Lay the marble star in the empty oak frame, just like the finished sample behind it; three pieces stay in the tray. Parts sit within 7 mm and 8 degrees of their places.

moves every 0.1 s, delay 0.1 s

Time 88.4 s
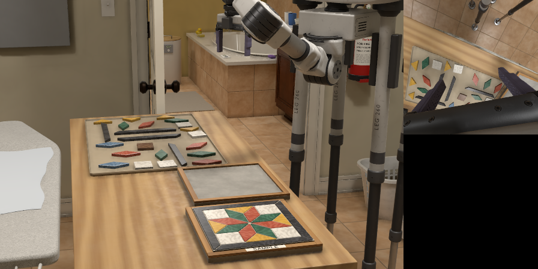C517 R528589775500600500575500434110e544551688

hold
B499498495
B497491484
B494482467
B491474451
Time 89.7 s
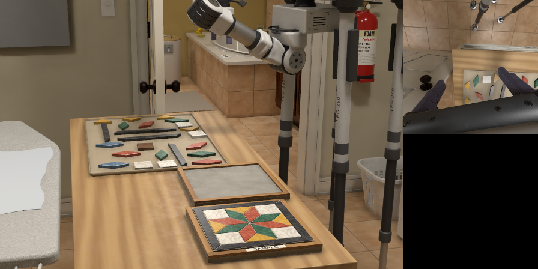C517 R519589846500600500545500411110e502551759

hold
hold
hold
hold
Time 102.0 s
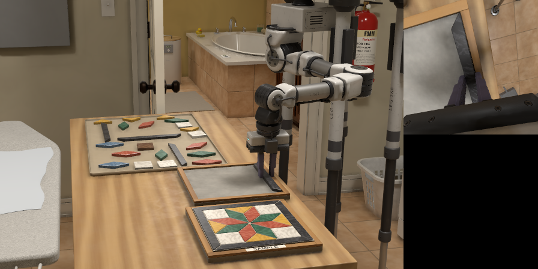C517 R547657665499600506598500520020e621600717

R500489501
R500494501
hold
hold
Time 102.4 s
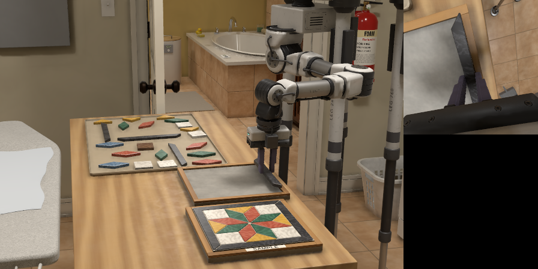C517 R547654665499600506598500520020e621600717

R499500499498499500500
R499501499496499500500
R500501499496499500500
R500502499497499500500
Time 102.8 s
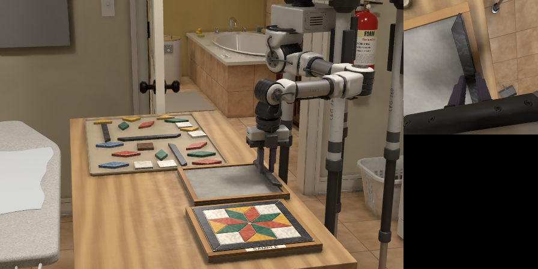C517 R547654665499600502598501521020e622600717

R500506499
R500509500
R501508501
R501504501
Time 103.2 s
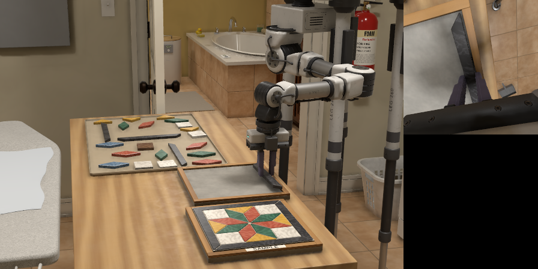C517 R547657665499600501598501522020e622601717

R501502500
R501501500499500499500
hold
hold
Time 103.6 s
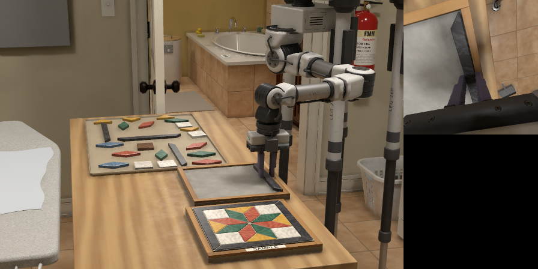C517 R547657665499600500598501522020e622601718

hold
R500500500500500500510
R500500500500500500506
hold
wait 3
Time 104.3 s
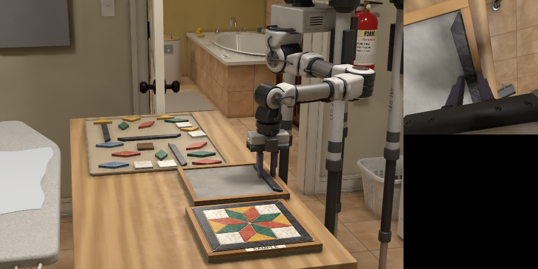C517 R547657665499600500598501522026e622601718

R499497501
R498491502
R492485507
R484480514
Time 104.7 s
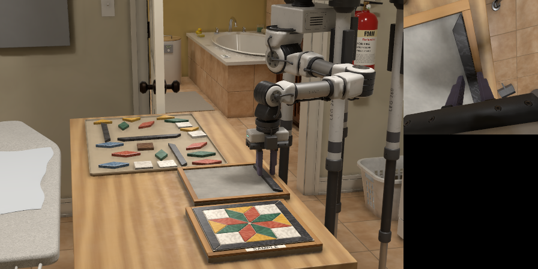C517 R546654666499600500598501522026e622599717

R475479522500499500503
R467481529
R463486534
R461488535500499500500
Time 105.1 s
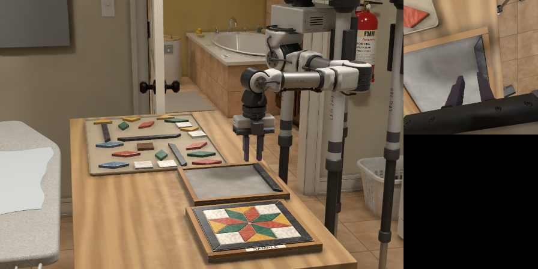C517 R534647677500600500597500523029e617595714

R460491536
R460493537
R460496536
R460497536500499500500
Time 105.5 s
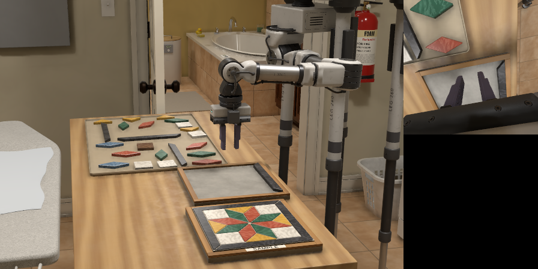C517 R520644690500600500597500524029e610593711

R459499536e465502488
R460500537e463503489
R460502536e462501491
R460504536500499500500
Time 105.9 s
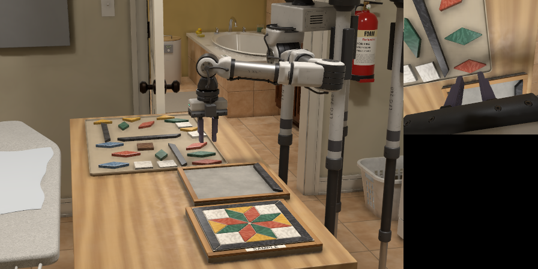C517 R502644706500600500597500524029e592593705

R460506536
R460506536
R464511533
R469514528501499501500
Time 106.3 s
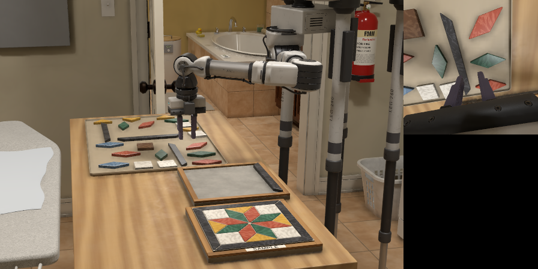C517 R486647721500600499597500525029e575593703

R478515520
R488513511
R496508504
R500504500500500500500
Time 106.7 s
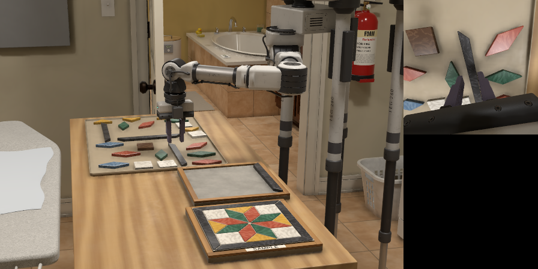C517 R480652726500600500596500526029e568595703

hold
R500500500
hold
R500500500
R501502497
R502504494500501500500
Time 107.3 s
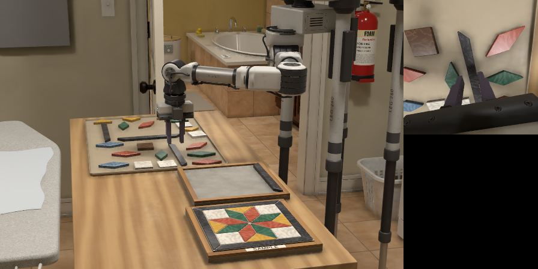C517 R480652726500600500596500526029e568596703

R503507492
R503508491499501500500
R503510492499501500500
R503510493
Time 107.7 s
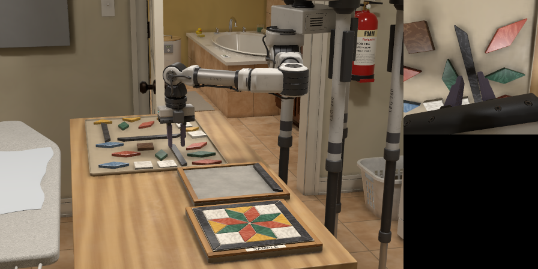C517 R481655723500600500597500525029e570597703

R502511496
R500509498
R500507500
R500505500
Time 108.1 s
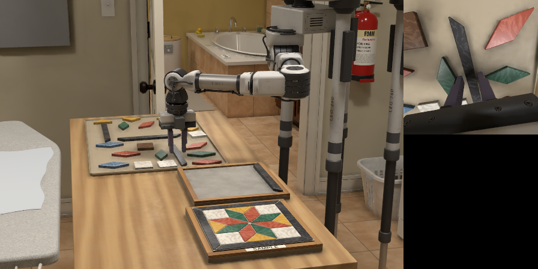C517 R481659721500600499597500525029e571599703

R500503500
hold
hold
R500500500500500500484
hold
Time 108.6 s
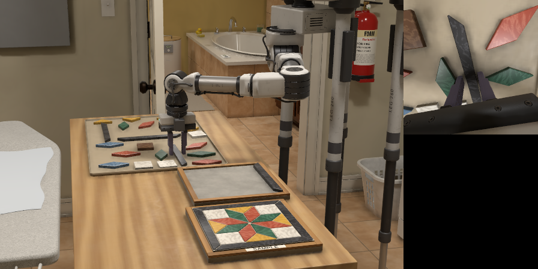C517 R481660721500600499597500525029e571599703

hold
hold
hold
hold
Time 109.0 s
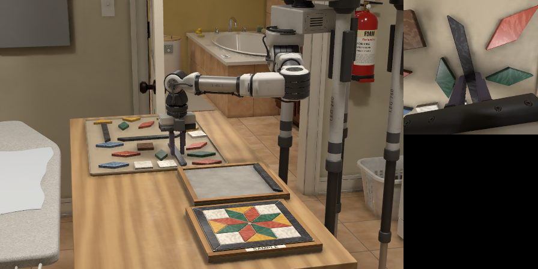C517 R481660721500600499597500525020e571599703

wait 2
R501494498500500500504
R502486496500499500500
R506480489500494500500
R510477482500488500500e511492500
R515478472500483500500
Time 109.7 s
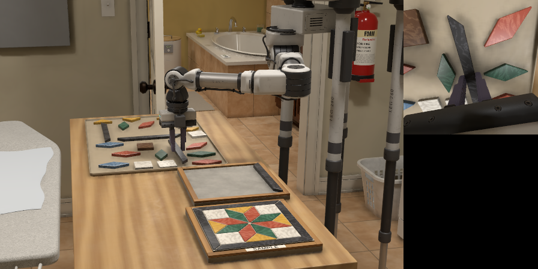C517 R483654719500600499595500530020e574596703

R517481467500481500500
R520485462500480500500
R520487461500479500500
R521489461500479500500
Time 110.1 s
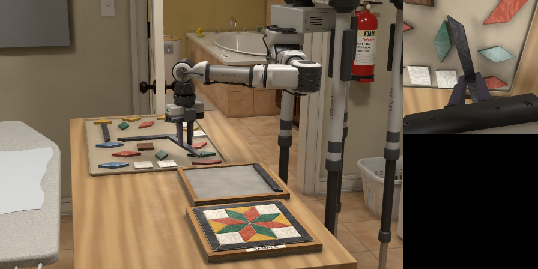C517 R490647705500600500584500554020e582593704

R521491461500480500500
R521493460500480500500
R521494460500479500500
R521495460499479500500
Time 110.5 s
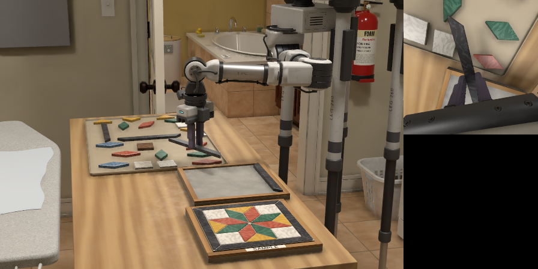C517 R499644689500600500565500576020e589591705

R522496460499480500500
R522497460500480500500e507502501
R522498460500480500500
R521499460500480500500
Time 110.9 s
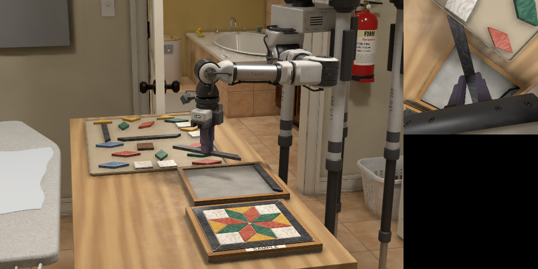C517 R507642673500600500541500591020e593591705

R521499460499480499500
R521499460499479499500
R521500460499479500500
R521502460500480500500
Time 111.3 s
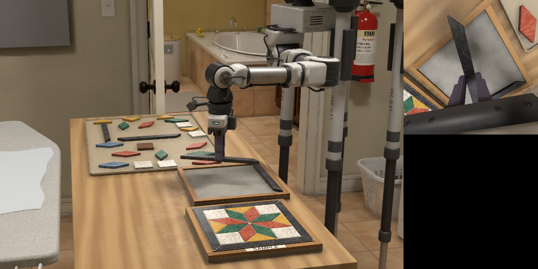C517 R516642656500600500513500599020e592591705

R521503461500480500500
R518504465499482500500
R516505471499485500500
R510505481499490500500
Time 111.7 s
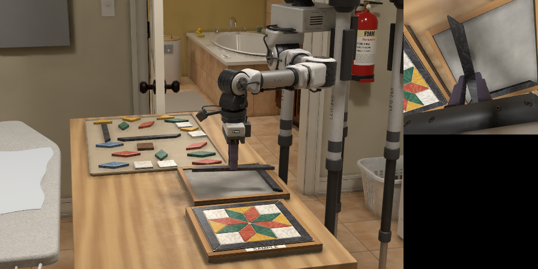C517 R524643641500600500486500599020e589591704

R506504489500494500500
R502502496
R501501499500499500500
hold
